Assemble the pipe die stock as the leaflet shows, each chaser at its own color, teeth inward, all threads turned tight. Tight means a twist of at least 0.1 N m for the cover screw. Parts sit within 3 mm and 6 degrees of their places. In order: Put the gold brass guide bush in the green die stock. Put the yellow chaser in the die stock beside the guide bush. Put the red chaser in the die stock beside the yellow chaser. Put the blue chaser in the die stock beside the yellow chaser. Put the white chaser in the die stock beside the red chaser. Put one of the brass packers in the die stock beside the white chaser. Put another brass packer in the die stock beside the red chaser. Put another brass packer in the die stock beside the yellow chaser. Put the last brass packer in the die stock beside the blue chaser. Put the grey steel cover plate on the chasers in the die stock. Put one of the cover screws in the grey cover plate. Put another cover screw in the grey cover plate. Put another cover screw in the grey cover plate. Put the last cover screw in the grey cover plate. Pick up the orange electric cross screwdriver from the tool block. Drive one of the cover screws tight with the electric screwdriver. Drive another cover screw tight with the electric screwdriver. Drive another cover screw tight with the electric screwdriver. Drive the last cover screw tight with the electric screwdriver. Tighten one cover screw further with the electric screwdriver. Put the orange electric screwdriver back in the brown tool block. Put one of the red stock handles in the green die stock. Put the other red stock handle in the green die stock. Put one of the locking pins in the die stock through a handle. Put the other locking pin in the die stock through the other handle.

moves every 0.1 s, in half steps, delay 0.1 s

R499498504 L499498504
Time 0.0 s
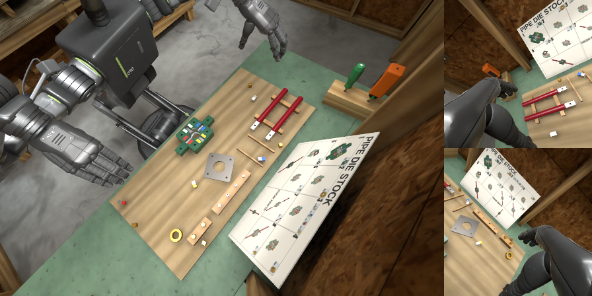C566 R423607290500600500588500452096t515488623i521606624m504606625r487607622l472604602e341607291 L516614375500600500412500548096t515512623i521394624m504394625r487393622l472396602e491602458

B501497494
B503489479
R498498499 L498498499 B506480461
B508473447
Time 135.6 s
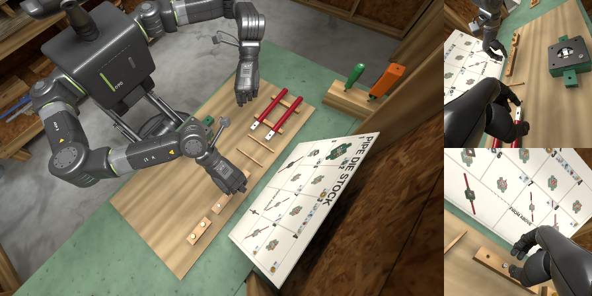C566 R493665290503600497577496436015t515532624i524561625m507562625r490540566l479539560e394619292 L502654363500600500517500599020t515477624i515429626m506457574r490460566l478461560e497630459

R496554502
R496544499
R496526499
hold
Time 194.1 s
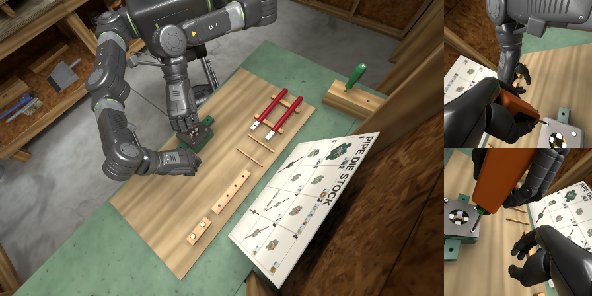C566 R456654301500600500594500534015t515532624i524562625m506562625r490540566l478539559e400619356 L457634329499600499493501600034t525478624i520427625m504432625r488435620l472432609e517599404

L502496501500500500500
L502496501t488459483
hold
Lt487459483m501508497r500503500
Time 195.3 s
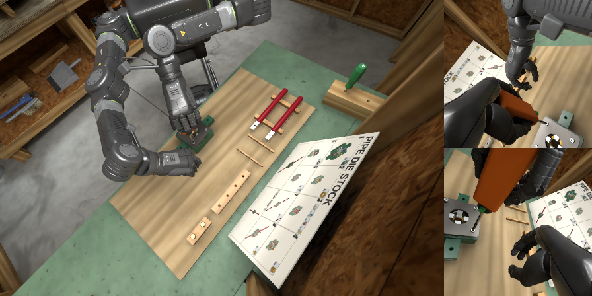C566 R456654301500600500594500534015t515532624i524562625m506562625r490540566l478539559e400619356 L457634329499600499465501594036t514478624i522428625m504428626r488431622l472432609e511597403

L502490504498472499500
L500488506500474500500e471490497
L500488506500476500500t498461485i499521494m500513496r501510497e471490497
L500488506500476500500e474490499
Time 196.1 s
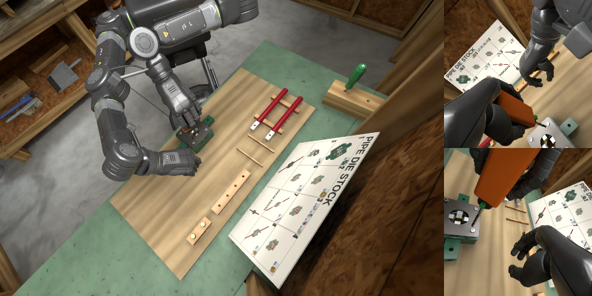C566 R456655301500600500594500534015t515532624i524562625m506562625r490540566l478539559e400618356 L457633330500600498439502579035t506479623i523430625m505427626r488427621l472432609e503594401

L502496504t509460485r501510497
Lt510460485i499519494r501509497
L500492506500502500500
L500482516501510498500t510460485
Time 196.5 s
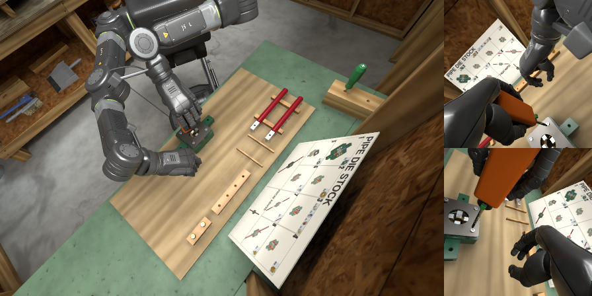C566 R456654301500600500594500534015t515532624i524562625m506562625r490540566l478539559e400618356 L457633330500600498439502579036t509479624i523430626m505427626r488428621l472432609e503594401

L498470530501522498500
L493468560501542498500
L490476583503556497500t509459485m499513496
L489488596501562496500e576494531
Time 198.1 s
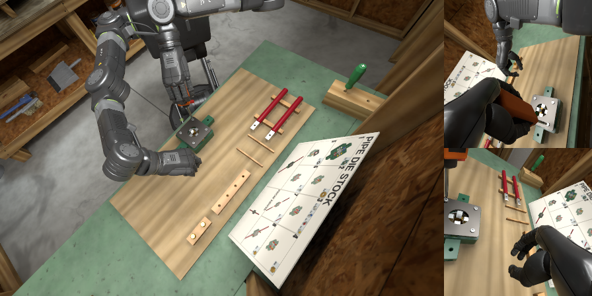C566 R456654301500600500594500534015t515532624i524562625m506562625r490540566l478539559e400619356 L452632354504600499492502600036t516479624i522428626m504428626r488431621l472432609e522593409

L502514501
L502516501
L500516503
L500516503
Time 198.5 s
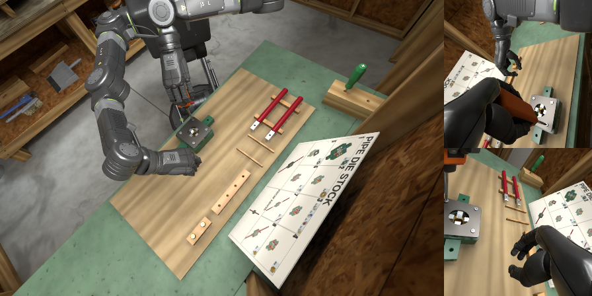C566 R456654301500600500594500534015t515532624i524562625m506562625r490540566l478539559e400619356 L452633354503600498492503600036t516479624i522428625m504428625r488432620l472432609e522594408

L502516501
hold
L502516501502502501500
hold
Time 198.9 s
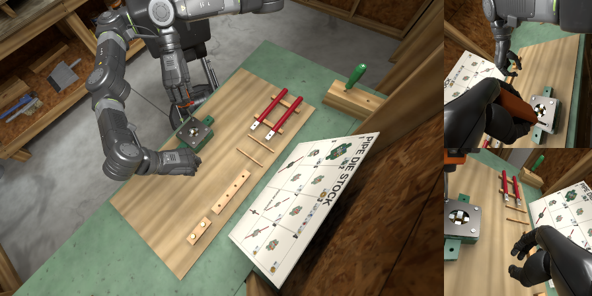C566 R456655301500600500594500534015t515532624i524562625m506562625r490540566l478539559e400619356 L452633354503600498492502600036t516479624i522428625m504428625r488432620l472432609e522594408

L502516504
L502516504501502498500
hold
hold
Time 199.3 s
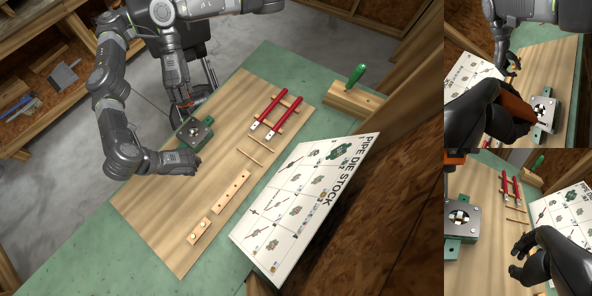C566 R456655301500600500594500534015t515532624i524562625m506562625r490540566l478539559e400619356 L452633354503600498493502600036t516479624i522428625m504428625r488432620l472432609e523595408

L502516504
hold
hold
L502516501501502498500
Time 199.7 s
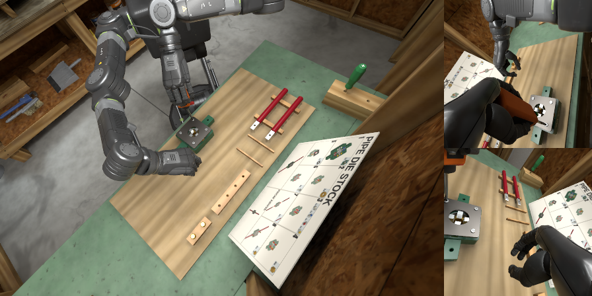C566 R456654301500600500594500534015t515532624i524562625m506562625r490540566l478539559e400619356 L452633354503600498493502600036t516479624i522428625m504428625r488432620l472432609e523595408

hold
hold
L502516504502502501500
hold
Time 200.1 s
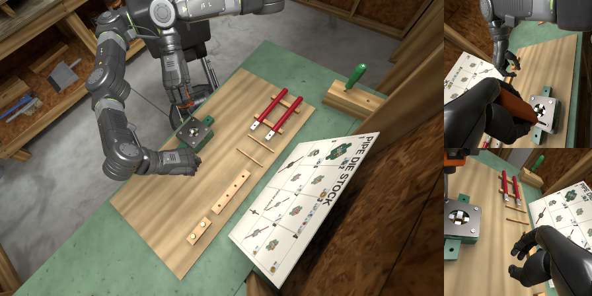C566 R456654301500600500594500534015t515532624i524562625m506562625r490540566l478539559e400619356 L452634354503600498494502600036t516479624i522428625m504428625r488432620l472432609e523595408

hold
L500516503501502498500
hold
Lt502459484i498523493m500511497
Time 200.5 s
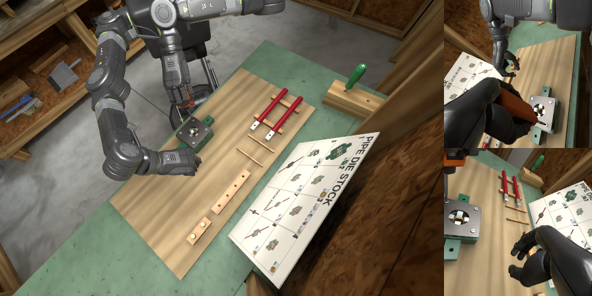C566 R456654301500600500594500534015t515532624i524562625m506562625r490540566l478539559e400619356 L452634354503600498495502600036t516479624i522428625m504428625r488432620l472432609e523595408

hold
hold
L503514503500502500500
hold
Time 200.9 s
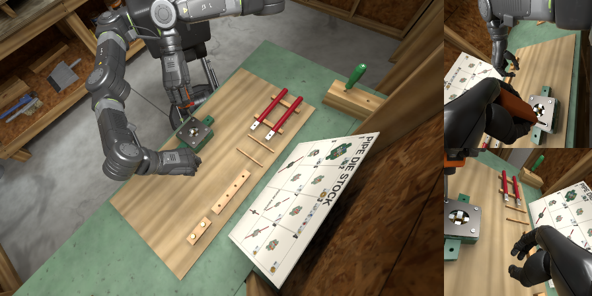C566 R456654301500600500594500534015t515532624i524562625m506562625r490540566l478539559e400619356 L452634354503600498495502600036t518479624i521428625m504429625r488433620l472432609e523595408

L502514504
Lt497459484m501509497r501505499
L502514501501504498500
L500514500t493459484i500525492
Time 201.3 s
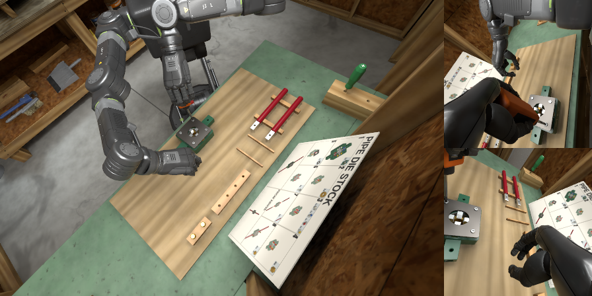C566 R456654301500600500594500534015t515532624i524562625m506562625r490540566l478539559e400619356 L453634354503600498495503600035t523479624i520428625m504431624r488437619l472432609e524596409

L499496502500500500500
Lt489459484m501507498r501503500
L497498500
hold
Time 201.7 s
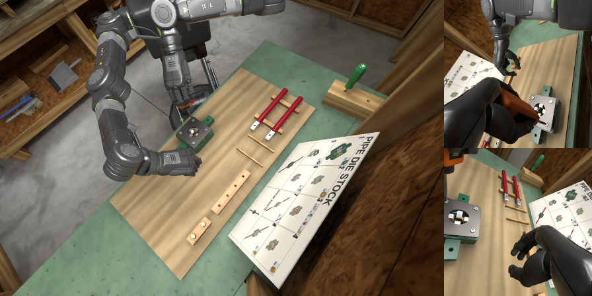C566 R456655301500600500594500534015t515532624i524562625m506562625r490540566l478539559e400619356 L453634354503600498493502600035t523479624i519428625m504431625r488437620l472432609e523595408

Lt488459483i501525492r501504499
L499498502500500500500
L500498503500490500500
L502496501500478500500t487459483r501505498
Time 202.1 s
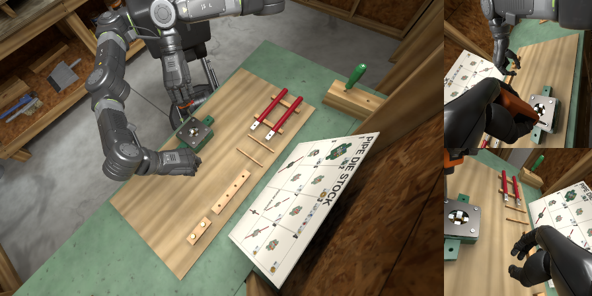C566 R456654301500600500594500534015t515532624i524562625m506562625r490540566l478539559e400619356 L452634354503600498490502599035t521479624i520428625m504431625r488436620l472432609e522595408

L502492501498470499500
L503490500498464499500
L503490500498464499500i500524492r501507498
L503490500500466500500
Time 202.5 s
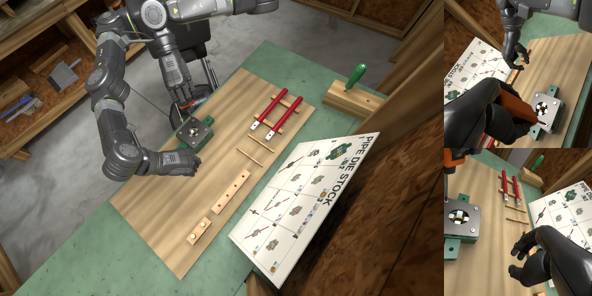C566 R456654301500600500594500534015t515532624i524562625m506562625r490540566l478539559e400619356 L452634353504600499467502594036t513479624i521428625m504428626r488431621l472432609e517592407

L503490503500470500500t496460484i500522493r502509497
L502490504500474500500e476482501
L502496504500476500500t502460485i499520494m500512496e472472505
L502496501500476500500t505461486r501511496e472470508
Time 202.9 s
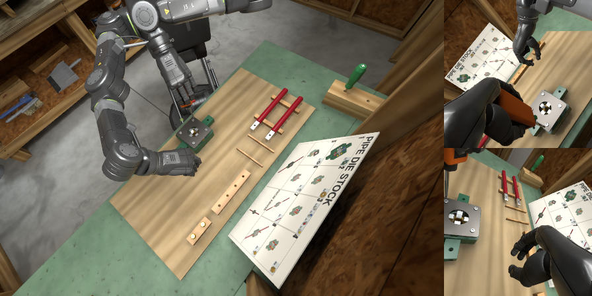C566 R456654301500600500594500534015t515532624i524562625m506562625r490540566l478539559e400619356 L453633353503600499450502586035t505479623i522430625m505427626r489428622l472432609e512589407

L502496501500478500500t507461486
L502496501500482500500
Lt508461486i499519494r501509497
Lt508460485
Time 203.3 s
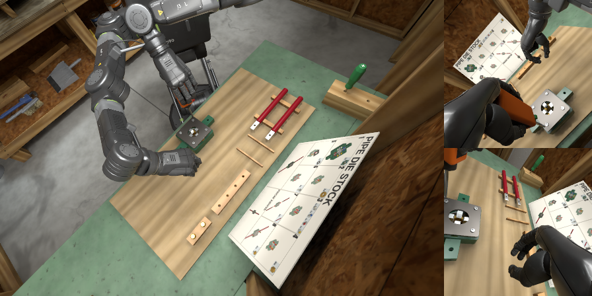C566 R456654301500600500594500534015t515532624i524562625m506562625r490540566l478539559e400619356 L453633353503600500440502580036t507479624i522430625m505427626r489428621l472432609e508586407

hold
Lt509460485
hold
hold
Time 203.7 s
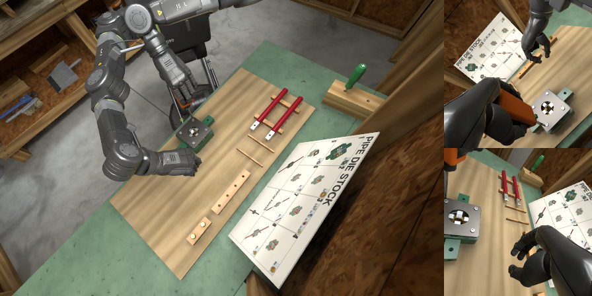C566 R456654301500600500594500534015t515532624i524562625m506562625r490540566l478539559e400619356 L453633353503600500440502580036t510479624i522429625m505427626r489429620l472432609e508586407

Lt508459485i498520494
L503498503
Lt509459485r500508498
hold
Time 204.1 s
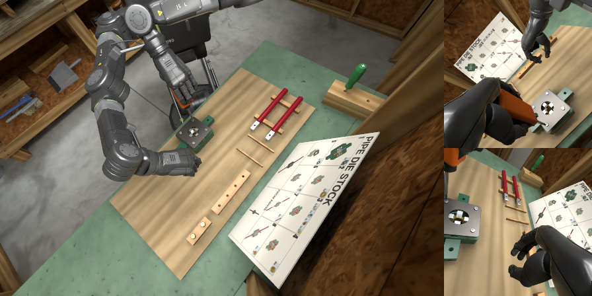C566 R456654301500600500594500534015t515532624i524562625m506562625r490540566l478539559e400619356 L453633353503600500440502580036t513479624i521428625m505427625r489430620l472432609e508587407

Li499522493
hold
L502492504500502500500
L506482500498510499500
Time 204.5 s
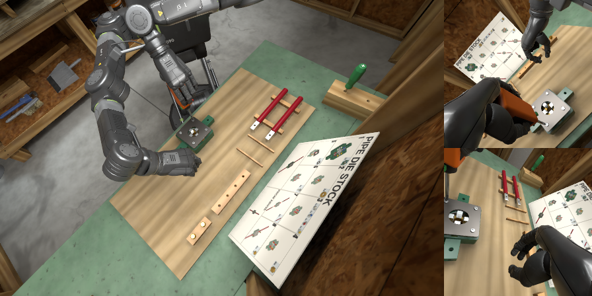C566 R456654301500600500594500534015t515532624i524562625m506562625r490540566l478539559e400619356 L453633353503600500440502580036t516478624i521428625m505428625r488431620l472432609e508587407

L514470493497522500500
L532470480497540500500
L549478471497554500500
L557488464496558502500t503460484i499523493r501507498e586530523
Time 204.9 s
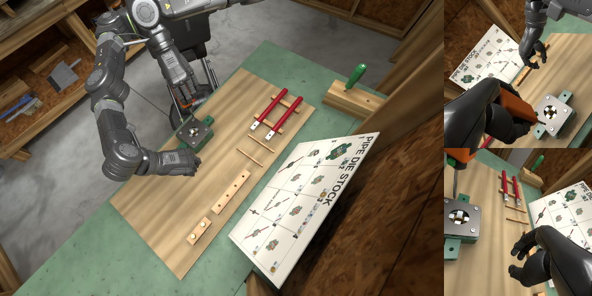C566 R456654301500600500594500534015t515532624i524562625m506562625r490540566l478539559e400619356 L458629349504600498460504592036t516478624i521428625m505428625r488431620l472432609e517588410

L553494466496556502500e578534522
L539500476497542503500e561532518
L526506485499530502500
hold
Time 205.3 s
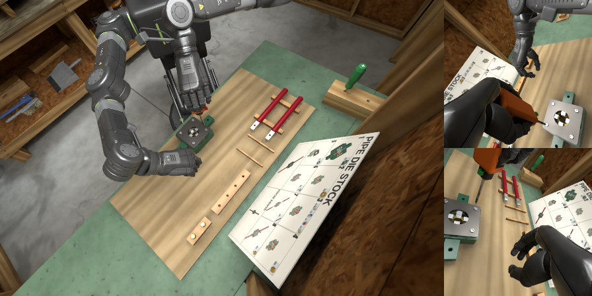C566 R456654301500600500594500534015t515532624i524562625m506562625r490540566l478539559e400618356 L466629344501600495489505599036t516479624i521428625m504428625r488431620l472432609e530593413

L504502501498506499500
L500496503
hold
hold
hold
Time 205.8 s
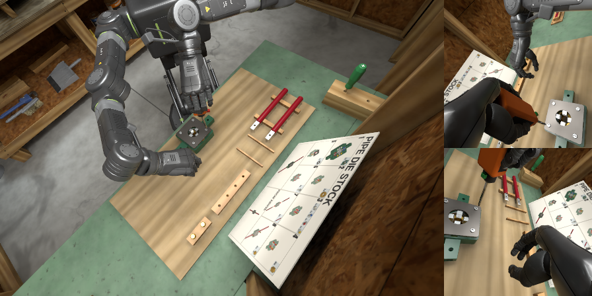C566 R456654301500600500594500534015t515532624i524562625m506562625r490540566l478539559e400618356 L467630343501600495492505600036t516479624i521428625m504428625r488431620l472432609e531594414

hold
L497494503
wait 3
L497506503
L495516503
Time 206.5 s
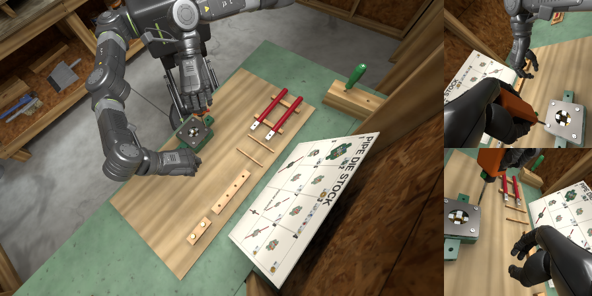C566 R456654301500600500594500534015t515532624i524562625m506562625r490540566l478539559e400618356 L467630343501600495492505600036t516479624i521428625m504428625r488431620l472432609e530594413

L495522503
L497518503
L500516503
L502516504
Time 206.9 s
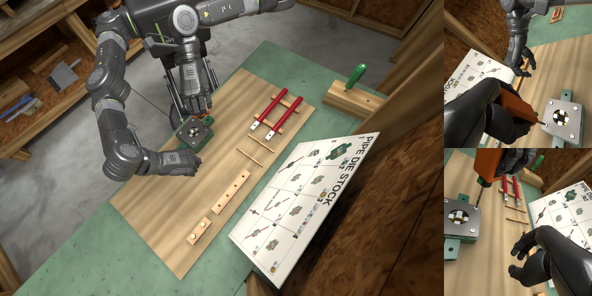C566 R456654301500600500594500534015t515532624i524562625m506562625r490540566l478539559e400618357 L466634344501600495492505600036t516479624i521428625m504428625r488431620l472432609e530596413

L500518503
L502518501
hold
L503518500503502500500
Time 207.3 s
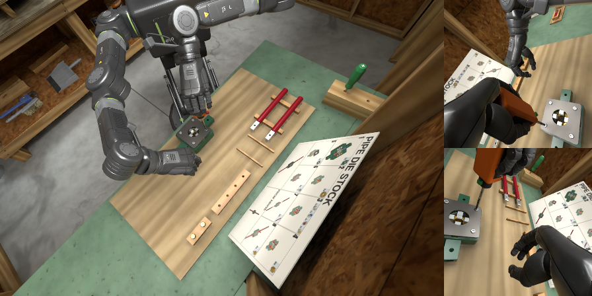C566 R456654301500600500594500534015t515532624i524562625m506562625r490540566l478539559e401618357 L466634344501600494492506599036t516479624i521428625m504428625r488432620l472432609e531596412

hold
Lt502460485m499510498
hold
hold
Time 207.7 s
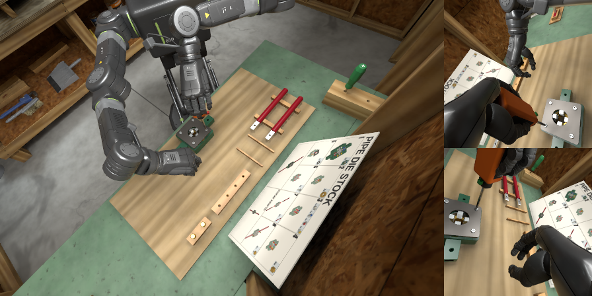C566 R456655301500600500594500534015t515532624i524562625m506562625r490540566l478539559e401618357 L466634344501600494492506600036t516479624i521428625m504428625r488432620l472432609e531597412

L502518504
L502518504501502498500
Lt495460484i500525492m501508498
Lt489460484m501505498r500503500
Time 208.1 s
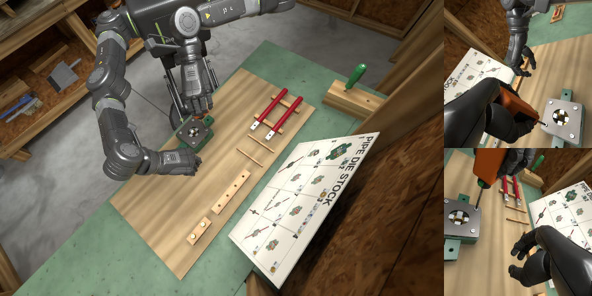C566 R457654301500600500594500534015t515532624i524562625m506562625r490540566l478539559e401618357 L466634344501600495491505599034t525478624i519427625m503432625r489437618l472432609e531597412

L499496502500500500500
Lt488460484
Lt487460484i502526492r501503499
hold
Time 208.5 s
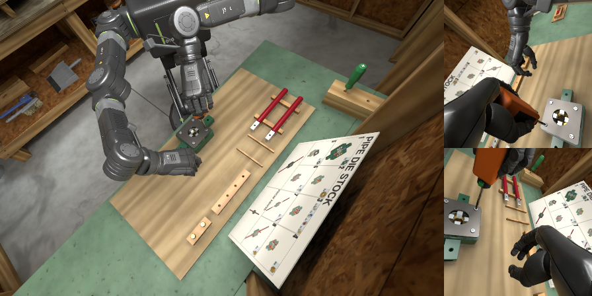C566 R456655301500600500594500534015t515532624i524562625m506562625r490540566l478539559e400618357 L466634343500600495489505599035t524478624i519427625m503431625r488437619l472432609e531597412

Lt486459483m501506498r501504499
L500498503498502499500
L500498503498492499500
L500496503498480499500
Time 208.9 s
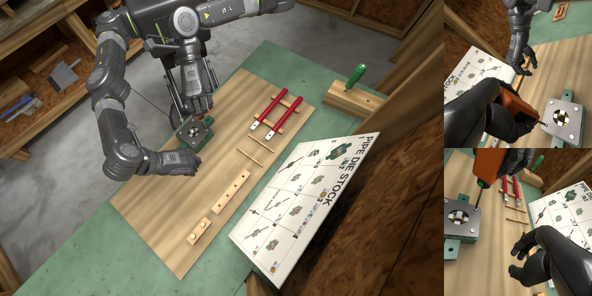C566 R456654301500600500594500534015t515532624i524562625m506562625r490540566l478539559e400618356 L466634343501600495488505599035t523479624i520427625m503431625r489437619l472432609e530596412

L499492502500470500500
L499490502500466500500
L500490500498466499500t489459483i499524493m501508498r501506498
L502490501498468499500
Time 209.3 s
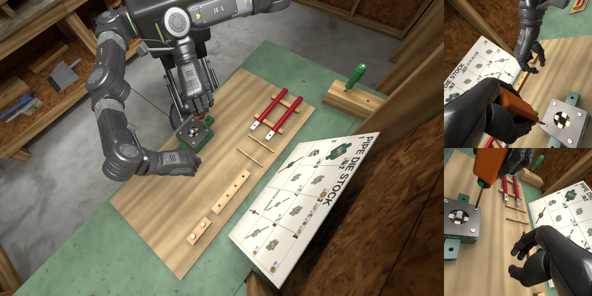C566 R456654301500600500594500534015t515532624i524562625m506562625r490540566l478539559e400618356 L466634343502600496467505594036t516479625i522428625m504429625r489432621l472432609e524593410

L502490501498472499500
L500490503500474500500t496461484i499522493m500510497r501508497e472488492
L500490503500476500500t497462485i500520494e474488494
L500490503500476500500t499463486r501509497e472490492
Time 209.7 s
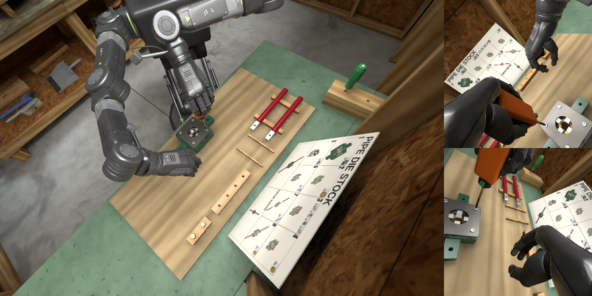C566 R456654301500600500594500534015t515532624i524562625m506562625r490540566l478539559e400618356 L466634343503600495449505586036t508479624i522429625m505427626r489428621l472432609e519591408

L500496503500478500500t504463487i499517495r501509497e475494492
L502498501500482500500t507464488i498516495
Lt509464488r500509497
R500498506 L502498504501496498500t509464488
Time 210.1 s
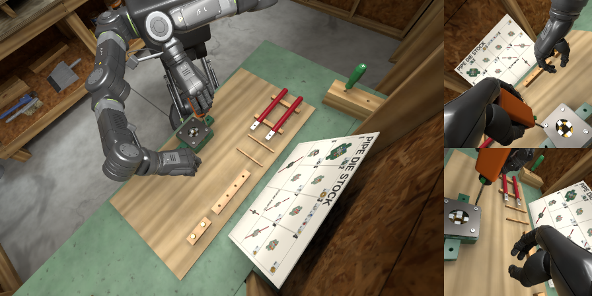C566 R456654301500600500594500534015t515532624i524562625m506562625r490540566l478539559e400618356 L466633343503600496438505578036t505479623i522430625m505427626r489427620l472432609e516590407

Lt509462487i499518495
L500496503t509460486i499519494
Lt509460485m499512496
L500494503i498520494
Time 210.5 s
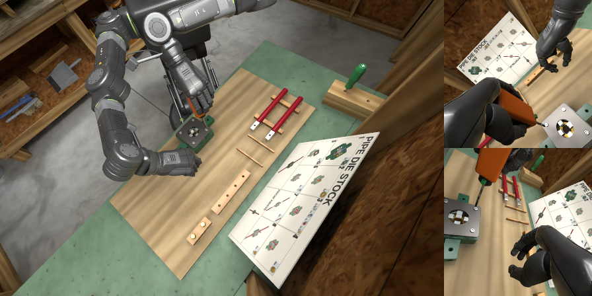C566 R456654301500600500594500534015t515532624i524562625m506562625r490540566l478539559e400618356 L466633343504600496437505578036t509479624i523429625m505427626r489428620l472432609e515590407

L505476504t508460485
L512456505t508460485m500511497
L546448508499498502500
L583456513
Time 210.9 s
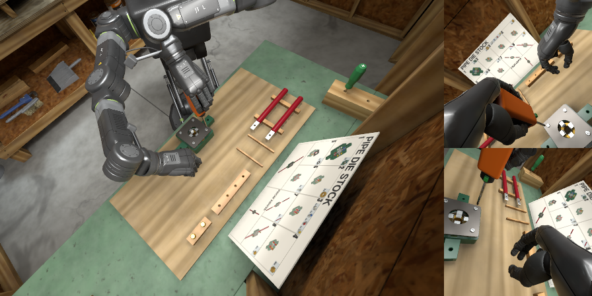C566 R456655301500600500594500534015t515532624i524562625m506562625r490540566l478539559e400618356 L467629343504600496437505578036t512479624i522429625m504428625r489429620l472432609e517588409

L623472519499496502500t507459484i499522493e590504548
L639484521e598510557
L645494521e599516566
L642496521500498500500e590522567
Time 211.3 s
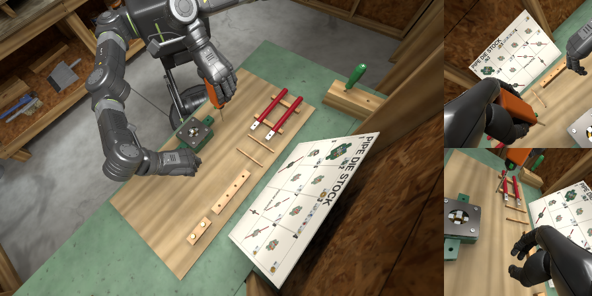C566 R456654301500600500594500534015t515532624i524562625m506562625r490540566l478539559e400618357 L490624346503600496436505576036t513479624i522428626m504428625r489430620l472432609e535589420

L645496521500496500500e585528570
L643494520499496502500e577530570
L643496520e566532567
L642496521500496500500e559534566
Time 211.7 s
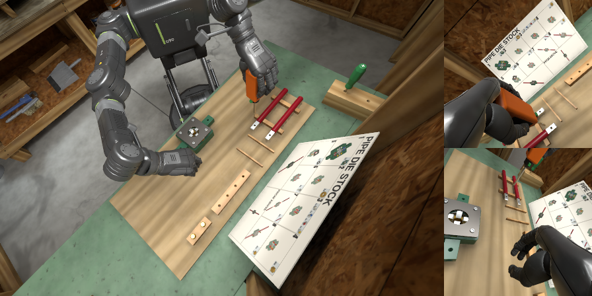C566 R456655301500600500594500534015t515532624i524562625m506562625r490540566l478539559e400618356 L518624350502600495434505575036t514479624i522428626m504428625r489430620l472432609e550595434

L642496521e551532564
L642494521498496499500e542528559
L642496521t507459484r500506499e534524555
L643496520499496502500e528524547
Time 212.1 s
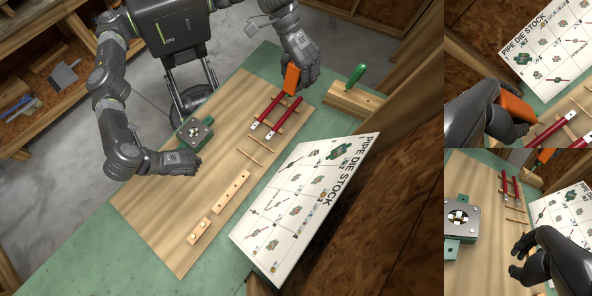C566 R457654301500600500594500534015t515532624i524562625m506562625r490540566l478539559e400619356 L546624354502600495433505574036t514479624i522428626m504428625r489430620l472432609e559601446

L642494518e522522539
L641494520497496500500e517518530
L641494520t504459484r500506499
L641494520498496499500
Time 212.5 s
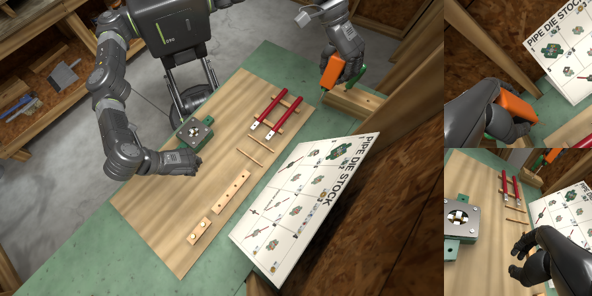C566 R457654301500600500594500534015t515532624i524562625m506562625r490540566l478539559e400619356 L574624357501600495431505573036t517479624i522428626m504429625r488432620l472432609e563604453

L639494519
L635494520t503459484r501507498
L622494517498498499500e491496477
L603494514
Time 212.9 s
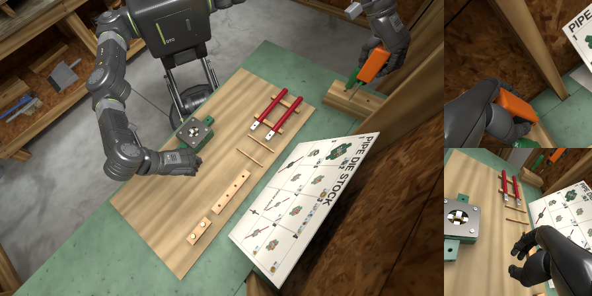C566 R457654301500600500594500534015t515532624i524562625m506562625r490540566l478539559e400619356 L601624361501600495430504572036t517479625i522428626m504429625r488432620l472432609e563606451

L573496510498498499500
L549500507
L524502502
hold
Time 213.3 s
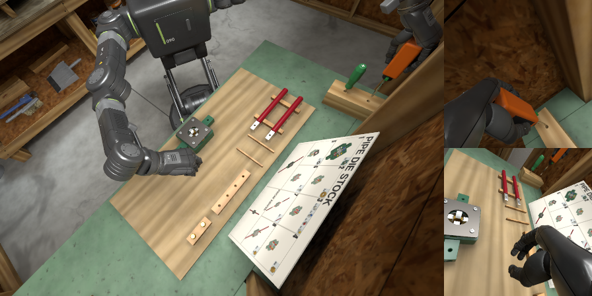C566 R457655301500600500594500534015t515532624i524562625m506562625r490540566l478539559e400618356 L616625363501600494429505571036t517479625i522428626m504429625r488432620l472432609e561606447

hold
Lt502459484
hold
hold
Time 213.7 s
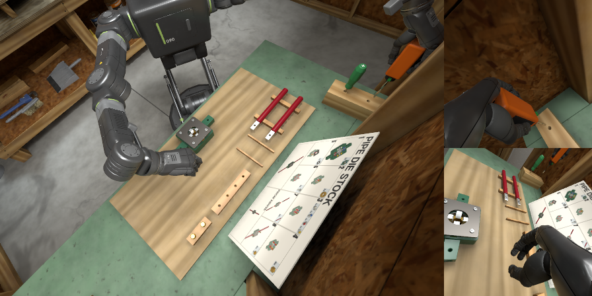C566 R457654301500600500594500534015t515532624i524562625m506562625r490540566l478539559e400618356 L616626363501600494429505571036t516479625i522428626m504429625r488432620l472432609e561606447

hold
L493492502
L492492501
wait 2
Lt501459484
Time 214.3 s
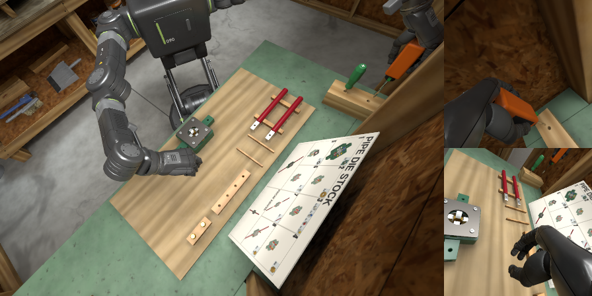C566 R457654301500600500594500534015t515532624i524562625m506562625r490540566l478539559e400618356 L616625363501600494429505571036t516479625i522428626m504429625r488432620l472432609e561606447

L496494502499500502500
L496500505
L492512509
L491522511
